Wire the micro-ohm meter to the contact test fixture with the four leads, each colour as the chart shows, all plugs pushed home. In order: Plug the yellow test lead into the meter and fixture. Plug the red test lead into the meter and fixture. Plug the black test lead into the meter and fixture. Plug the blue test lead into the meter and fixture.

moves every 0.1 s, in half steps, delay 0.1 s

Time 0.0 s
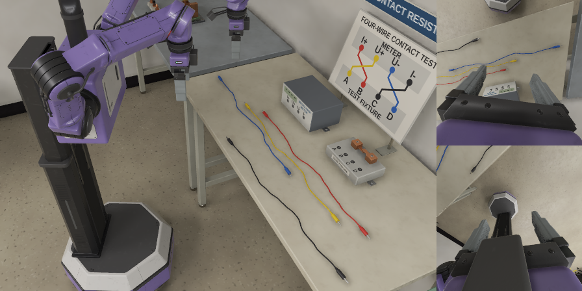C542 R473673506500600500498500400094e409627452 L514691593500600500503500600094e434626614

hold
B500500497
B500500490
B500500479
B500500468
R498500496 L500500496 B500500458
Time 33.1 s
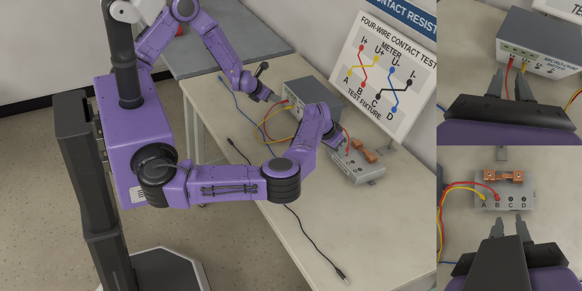C542 R598737505549585517556484419028e535679420 L554742592563564544557499418028e471639572

R481498408463472514500 L456486460501460502503
R483500407463472514500 L457490458500462500500
R483500407463472514503e490492463 L457492458500462500500
R484498409463472514500e488492464 L457494456500462500500
R484498409463472514500e489496465 L457494458500462500503
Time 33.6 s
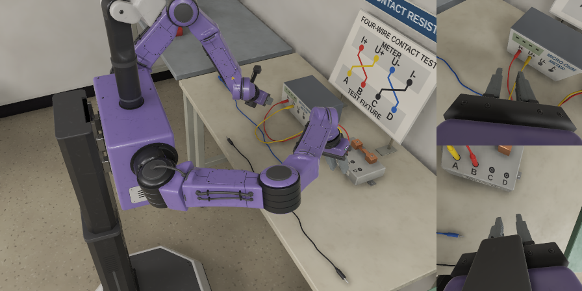C542 R595736485539592502573471439031e533676411 L545739584549564560578500437031e472634555

R484498409463472514500 L458496455501462502500
R484498409463472514504 L458494455499462503500
R486498408463472514500 L459494452498460501500e506502469
R486498408463472514500 L458494453500462500503e508506488
R484498409463474514500 L458496453500462500500e511510500
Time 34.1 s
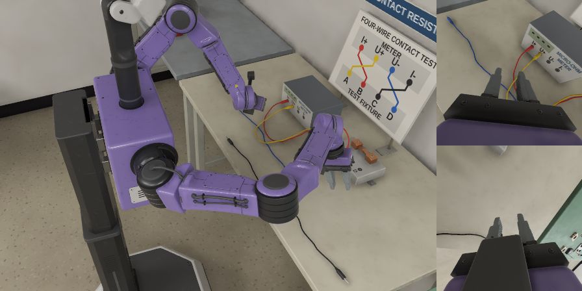C542 R591736465531594484587465465035e531675403 L536738574530564571592500461034e472633544

R485498411463472514503 L458496455500462500500e511512500
R485498411463472514500 L458496455498462501500e510510489
R485498411463472514500 L458496453499462503504e511510486
R484498409462472512500 L457496451501462502500e513512490
R485498411464472512504 L457496451501462502500e514514496
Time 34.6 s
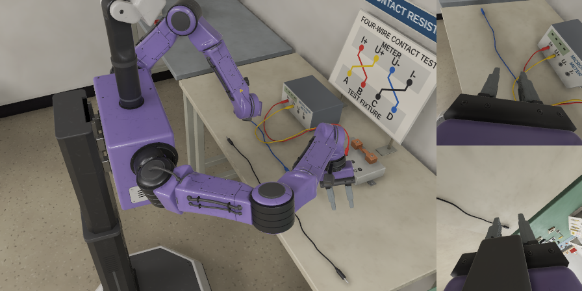C542 R588735446528589465594468493038e527674396 L527737564509564576599499488041e474635543

R486498412464472513500 L458496453500462500500e515514500
R486498412463474514500 L458498455500462500500e515516500
R486500412463474514500 L460504454500462500500e518518501
R486504414462472512500 L461510456500462500500e522524499
R487514416464472512500 L464522457498462501500e527530501
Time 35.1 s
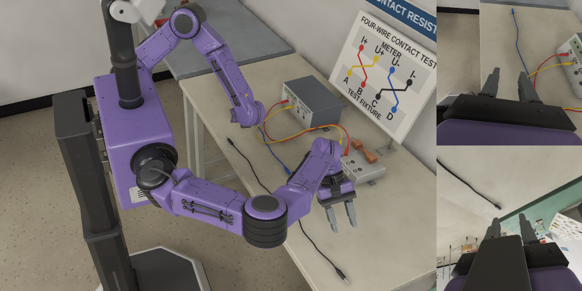C542 R585735426529580448596479520042e523675387 L518736554488564576599499517041e477638542

R488528422464474512500 L467532464500462500500e531538506
R490542441466476513500 L475540474500466500500e536544513
R493552459470478511500 L484544483500470500500e536546517
R497550479477484508500 L492540492498478501500e529540516
R499542492487490506500 L495532498e519530509
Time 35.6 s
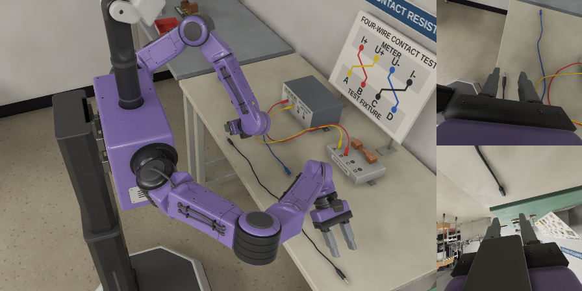C542 R583742411534568435590495542042e519680381 L511743547468564570591499542041e484646544

R499526498495494502500 L497520499
hold
L498502501500500500500
hold
hold
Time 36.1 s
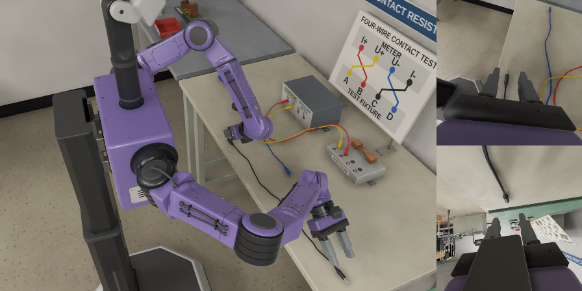C542 R583747410536564433588500547042e520682382 L511747546464564568588500547041e486650545

L500500500
hold
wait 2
L500502500
hold
hold
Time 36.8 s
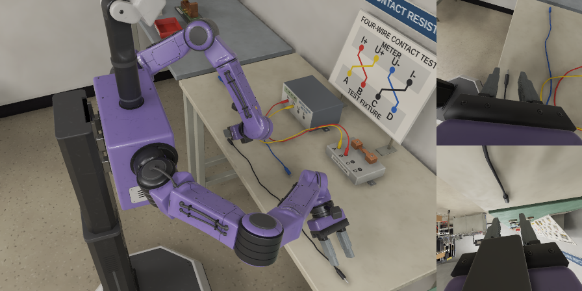C542 R583747410536565433588500547042e520682382 L511747546464564567588500547041e486650545

hold
R503518497500500500494 L497518503500500500496
R505538491500498500488 L496538506500502500489
R504552489 L495552509
R505552491 L497552508e521538513
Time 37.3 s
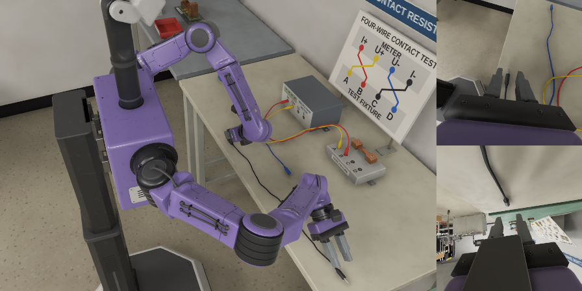C542 R583751409536565433588500548030e520683382 L510751547464564568589500547030e487651545

R502546495e504520505 L498546505e520538515
R501536497 L497538503
R500522500 L499524503
R500510500500498500497
hold
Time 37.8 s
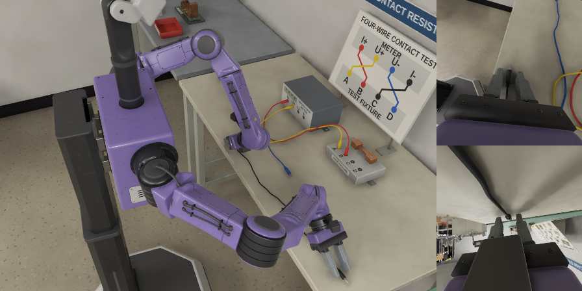C542 R584759408536564433588500548030e521686383 L510760548464564568589500546030e491658546

R500500500500500500472 L498500501500502500470
hold
hold
hold
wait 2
R498472501505504498500 L502480499500504500500
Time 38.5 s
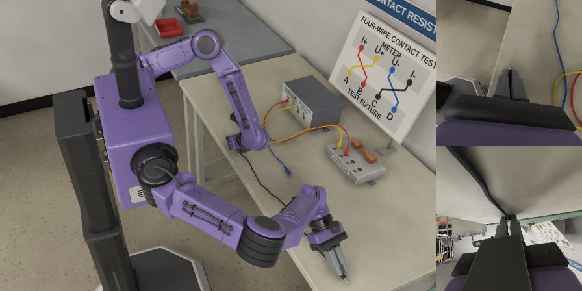C542 R584760408537564433588500548010e521686383 L510760548465564568589500545010e491659546

R497442499513510494500 L503460501500510500500
R497418499522518490500 L505446502500520500500
R498410501530524489500 L508446503500528500500
R502410514534526487500 L516448506500534500500e478462514
R508416529535528489500 L526454508502536499500e479468518
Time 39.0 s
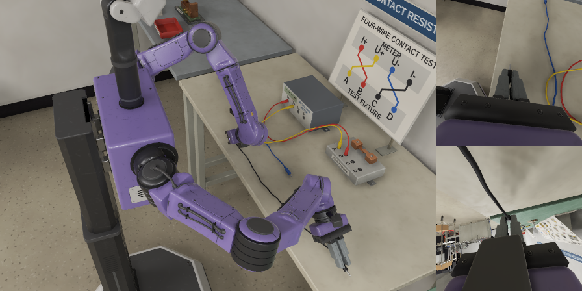C542 R584748408534570438591491540010e517682379 L511752548472565571593500536010e488652547

R514432551535528489500 L536460513502534499500
R520450570534528487500 L542468516500534500500
R523470582534526487500e529484537 L547476519500534500500
R526484589534526487500e530490539 L550484520500536500500
R527494591536526488500 L552490519500536500500
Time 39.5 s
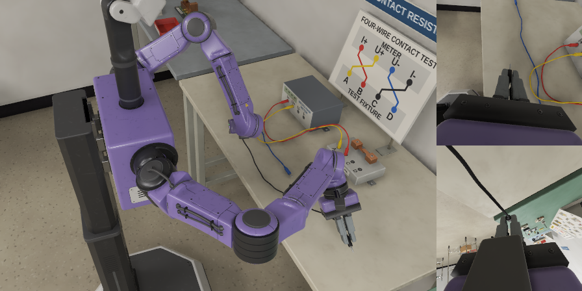C542 R587734419530582451596475516010e519677381 L518744551492564576599500511010e484647551

R527496591536526487500 L554496518500536500500
R527498591536528487500 L554498518500536500500
R525498592536526487500 L554500518502536499500e502512539
R528498593536526487500 L554502518499536498500
R528498593536526487500e521502539 L554502518499536498500
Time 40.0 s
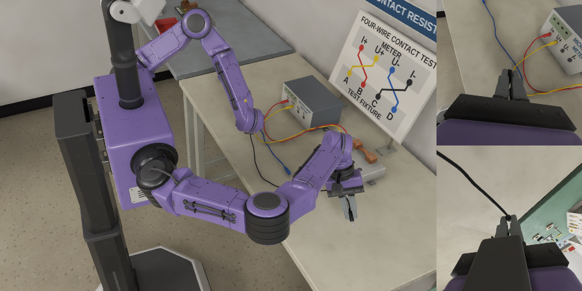C542 R592733439529590468593466488010e525675391 L530742555512564576599501484010e484648558

R528500593536526487500e521506539 L554502518499538498500
R526500594537526486500e518506536 L554502518500538500500
R526498594537526486500e519506538 L554500518500536500500
R528498593536528487500 L554500518500536500500
R528498593536526487500 L553502516499536498500
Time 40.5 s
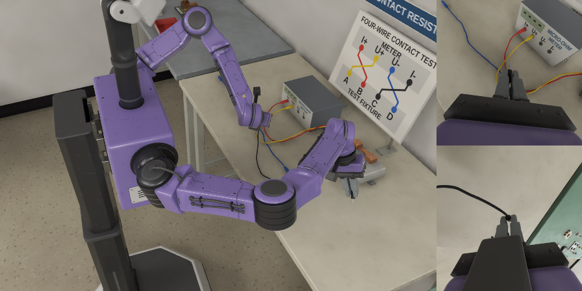C542 R599733461534593488583464458010e530675402 L543743559534564569590500456010e483652570

R528498595536526487500 L551502517499536498500
R528498595536526487500 L551502517500536500500
R528498595536526487500e515512544 L552504519500536500500e486522548
R528496595536528487500e513516545 L554506518500536500500e486526548
R528498595537528486500 L554508518499536498500
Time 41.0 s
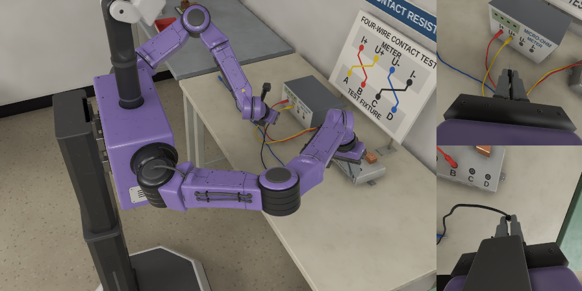C542 R605732482541591505569472433010e534677412 L554743563551564557575501433010e480656579

R528498595537526486500 L551512517499536498500
R528500595535526485500 L548518516499536498500
R527510591535526485500 L544524516500536500500
R527522586533526486500e505522552 L541530515500536500500
R522536569532524488500e504530540 L540530515500534500500
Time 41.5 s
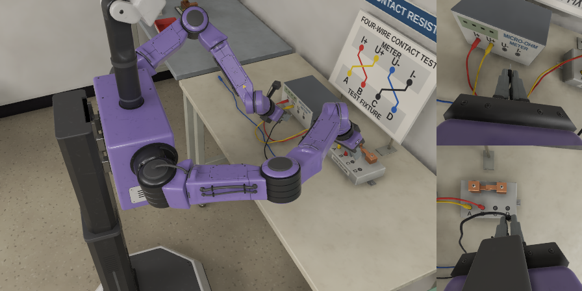C542 R610733501551584517553485416010e535678422 L564746566563564544557500418010e478660585

R515546548528520490500e504534524 L536526513499530498500
R509546526518514492500 L532518512497520499500
R504540509510506493500 L526508508
R501528502 L516504506
R500514500502500499500 L508500503500500500500
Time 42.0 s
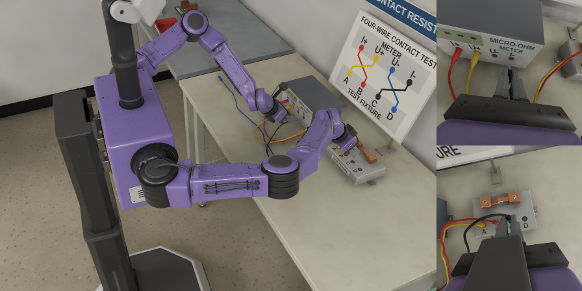C542 R613741511559577524540498408010e536684428 L572751569570564530540500408010e477665589

hold
hold
hold
R499504498 L503498501
R499508498503500501500 L508498503
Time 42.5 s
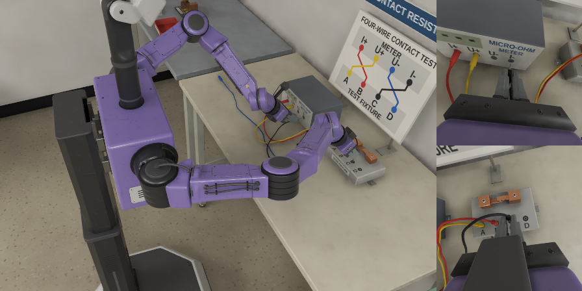C542 R613743511559577524540498408010e536685428 L573751570570564530540500408010e478665589

R499514498 L511500504
R499516498 L513500505
R499516498 L513500505
R499512498 L511500506
R500508500 L506500504
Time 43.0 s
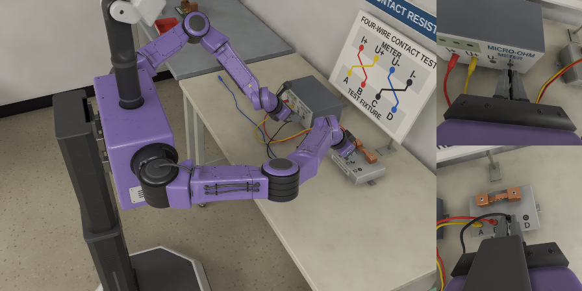C542 R613746511559577525540500408010e536686428 L576751571570564531540500408010e478666588

hold
hold
hold
R500514500 L513500505e503512503
R500524500499500503500 L522500510501500497500e506512499
R503534501498500505500 L530500513502500495500e509514496
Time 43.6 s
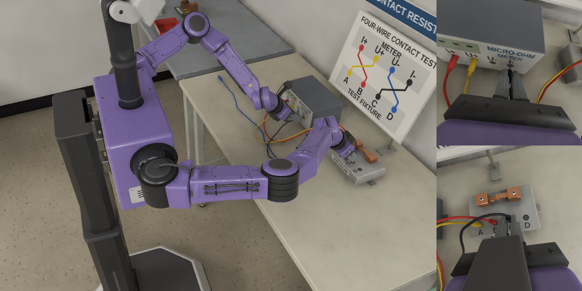C542 R613746511560576526540500408010e536686428 L576751571570564530540500408010e479666588

R503538501497500508500 L531502515504500494500e510514493
R503534501 L527500512
R503530501
R503516501 L511502506
R502508499499500503500 L506500504500500500500
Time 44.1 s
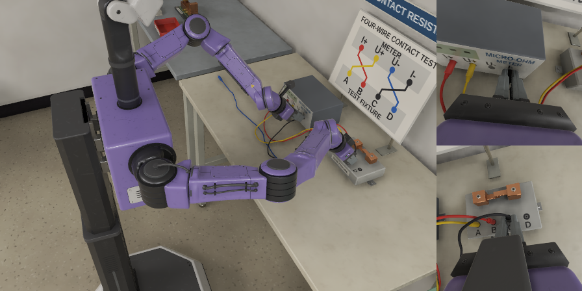C542 R613749511559577525540500408010e536688430 L579751572571563531540500408010e480668587

R500502500 L500500500
R500498500500500500500 L496500500
R500496500 L495500498500500500500
hold
hold
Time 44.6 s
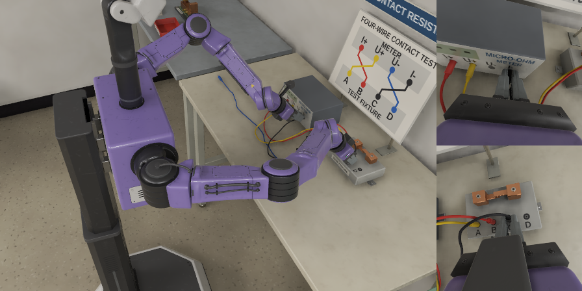C542 R613749511559577525540500408010e536687429 L579751572571563531540500408010e479667587

R500498500502500499518 L497500499499500503519
R497496497 L495498498
R482478493e500494476 L482484495
R464462487497498499500 L467470490500498500500e480476513
R456454484488490503500 L447458495500490500500
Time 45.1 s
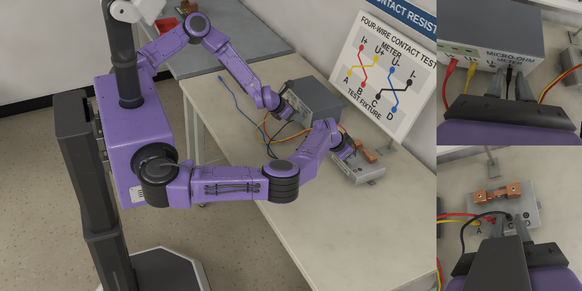C542 R612747510559577526540500408028e536687427 L577750572570564531540500408029e479666588

R455462487478482510500 L433456501500480500500
R458468490469476514500 L426456521500472500500
R462476493465474515500 L425466539500466500500
R460480493463474516500 L430476559500464500500e463474521
R458482494465474515500 L435486570501462502500e468484521
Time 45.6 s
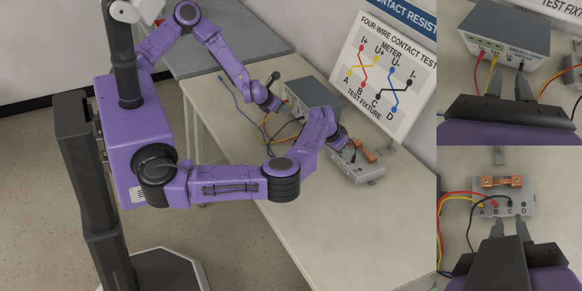C542 R603740507550585519553487416028e536681424 L562741575565564542554500416029e472658591

R456484495465474515500 L438492577501462502500e469488520
R455486498465474515503 L440494578501462502503e470488517
R456490500465474515500 L441494580500462500500e470490517
R456492500465474515500 L441494580500462500500e470492517
R457496501465474515500 L440496583500462500500e470492517
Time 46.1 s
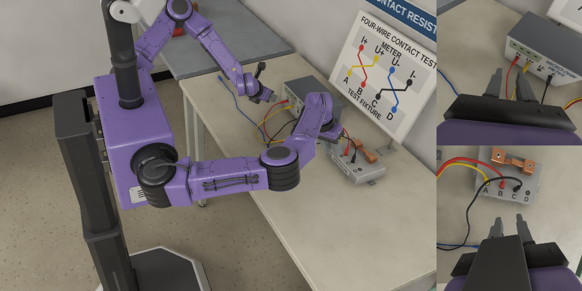C542 R593737507538592504570474433031e535677429 L549739591551564558575500434032e464655595

R455498502465476515500 L441494580501462502500e470494517
R456498504464476513500 L441494580501462502500e472496517
R458498503464476513504 L441494580501462502504e471496515
R458498503465474515500 L439496581500462500500e471496515
R458498503465474515500 L439496579500462500500e471498515
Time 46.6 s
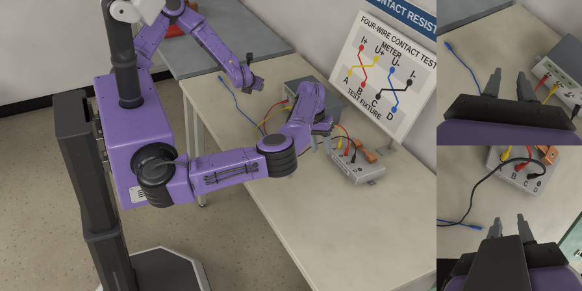C542 R583736507528595484585467458035e534674440 L535738610531564570591500459036e456653600

R456498504467474514500 L439494579500462500500e471500515
R457498506466474513503 L440494578500462500504e473500514
R457498506467476514500 L440494578500462500500e475502513
R459498505465476515500 L442494578501462502500e477502512
R458500503465476515500 L442494578501462502500e477504512
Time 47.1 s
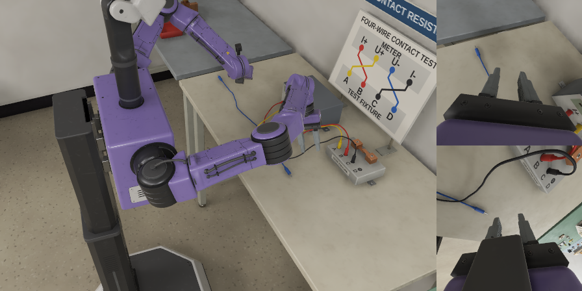C542 R575736508524591467593469481038e532674448 L523737625513564575599499484040e451653603

R459500505464474513503 L442494578501462502503e478504510
R459502505466474513500 L440494577500462500500e478504510
R459506505467474514500 L442496576500464500500e481506511
R460510504467474514500 L443500575500464500500e485510511
R463516505465476515500 L445510570501466502500e493514510
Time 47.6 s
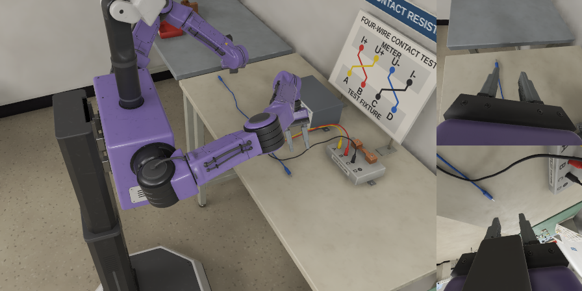C542 R566736509523583449597478507041e528674458 L510736642491565576599500511043e445654605

R467524506464476513500 L453526558500468500500e505518507
R472528506464474513500 L464536547502472499500e518522505
R478534505467474514500 L476542530502476499500e527522501
R485536505469476514500 L486542517501480502500e532522499
R492538501476482510500 L493538505
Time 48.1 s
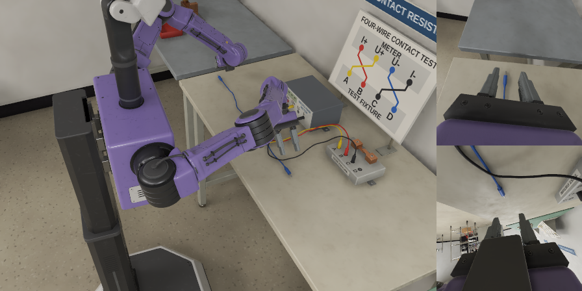C542 R559742510526570433595493530041e523679468 L502742653475564572594500533043e447658607

R496534502484488507500 L498530501500494500500
R499522498 L499518498
hold
hold
L500500500
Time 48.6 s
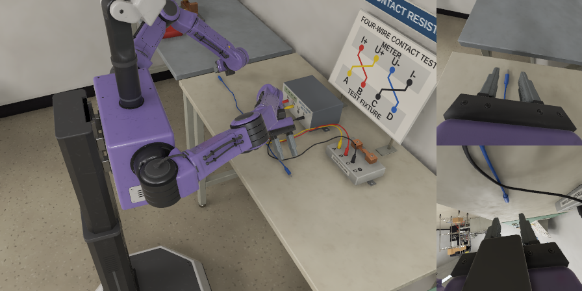C542 R558747511528564429593500537041e520685473 L501747654472564571593500537043e451661607

R500500500
R500504500500498500495 L499504503500500500494
R501520497 L498518505
R503538492500498500494 L497536508500502500494
R504550489 L497550508
R504552489 L497552508500502500497
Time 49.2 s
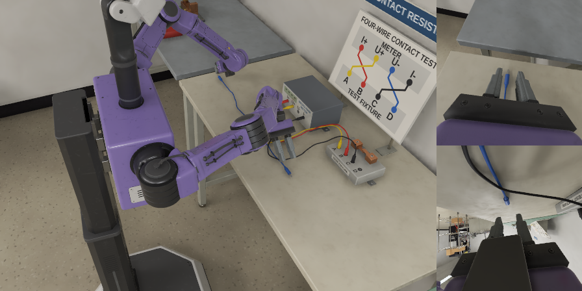C542 R559751510529564429593500537030e521689473 L501751655472564571593500537031e452663607

R504546494 L498546505e513530505
R500538496 L497536503e511524504
R499524498 L498524501
R499512498500500500497
hold
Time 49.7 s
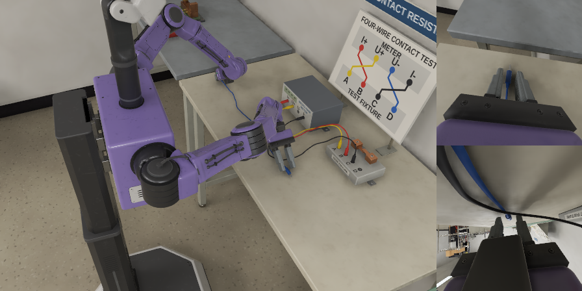C542 R559760509529564429593500538030e520694473 L501760656472564572593500536028e455668608

R500500500500500500473 L499500498500500500472
hold
R500500500 L500500500
hold
hold
hold
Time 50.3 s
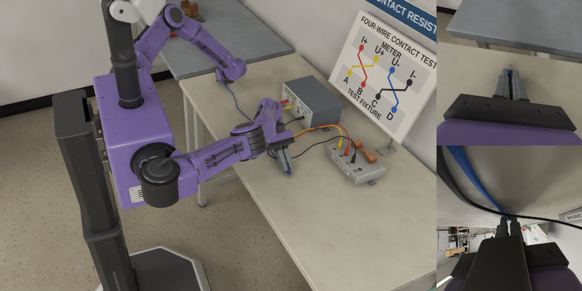C542 R559760509529564429593500538009e520694473 L500760656472564572593500536010e455668607

R500476500507504497500e513480485 L502478499500504500500
R499454498515510494500e524458474 L503452497500510500500
R499436498524518490500e529438461 L510428489500520500500e474476505
R496434495529524487500e528434455 L517420475500528500500e445458504
R498436496533526486500 L530430459500534500500e454462500
R505438496536528487500 L541446443500536500500e468468497
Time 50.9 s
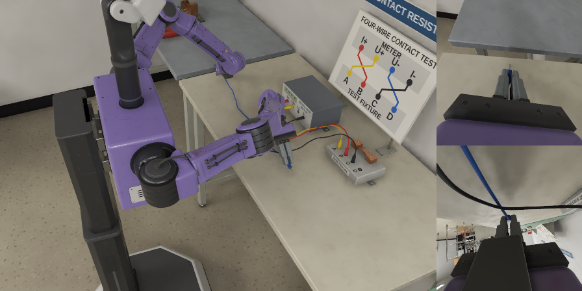C542 R559751509527571435595491529009e524685467 L502750654480564574596500527010e448662608

R514440496536528487500 L550468430500538500500e492476492
R522444495536528487500 L556484423500538500500e507484490
R533450494536526487500 L558494418500538500500e515488489
R541460493536526487500 L558500418500536500500e521492489
R551470491536526487500 L558502418500538500500e523494488
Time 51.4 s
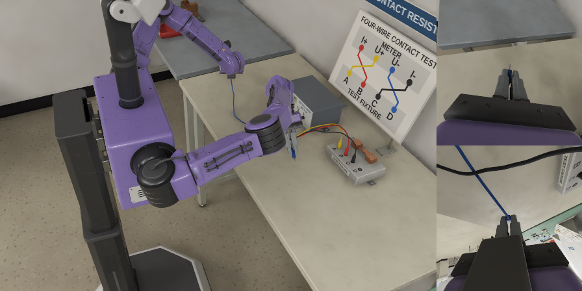C542 R562738508523584451597476505009e529674455 L513742640501564577600500499010e446657607

R555478491535528485500 L558502418500538500500e523494488
R559488490535528485500 L558502418500538500500e523496488
R561492491537526484500 L558500418499538498500
R561496491537526484500 L556500419497538499500
R562496492537526484500 L558500418498538501500
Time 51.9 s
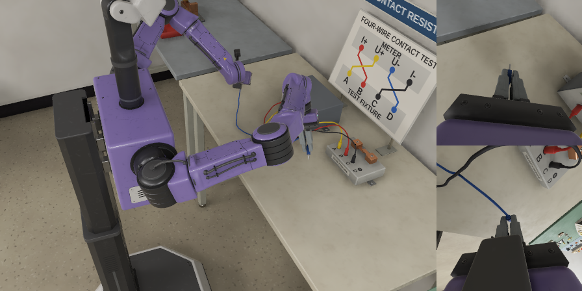C542 R574734506524592469592468477009e533672444 L525743622522564574596500471010e451656604

R562498492535526485500 L556502419500538500500e529500485
R564498492536526487500 L558500418500538500500e529504487
R562498492536526487500 L557502416499538498500e527506488
R562496492537526484500 L557500416499538498500e529504485
R562496492537526484500 L555502417500538500500e530504483
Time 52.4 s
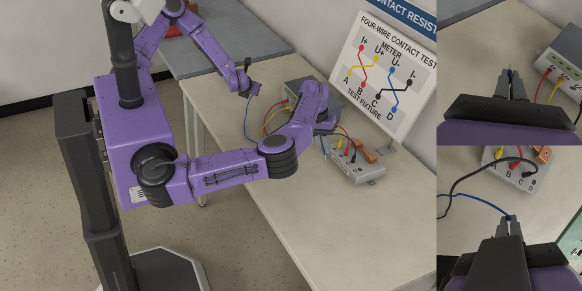C542 R588733504530595489581469451009e535674435 L538743604542564564584500445010e458655600

R562496492537526484500 L557500416500538500500e530504483
R562496492537528484500 L558502418500538500500e530506483
R563498494537528484500 L559502420497538499500e528508483
R563500494535526485500 L560508423497538499500e531512482
R563504494535526485500 L562514431499536498500e530516485
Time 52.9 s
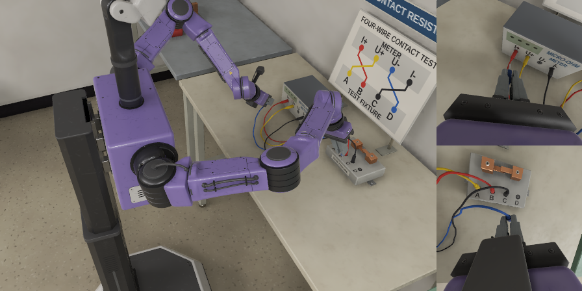C542 R601732503541591507565477428009e535677427 L551743586558564550565501424010e465656596

R561510495535526485500 L558524453500534500500e528524490
R559520494537526484500 L556534478500530500500
R550534495537526484500e500532476 L548534499500526500500
R539544498533524486500e499534478 L542530510499520498500
R522546499524518490500e500532485 L535518515499514498500
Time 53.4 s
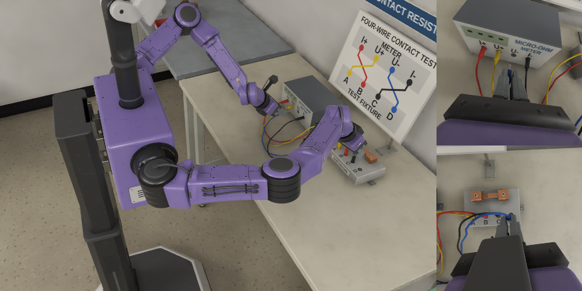C542 R615737502555581522546494411009e536683422 L564749577569564534544501410010e471663594

R510538502515510494500 L528510514
R501526502 L517504510500502500500
hold
L501498502
hold
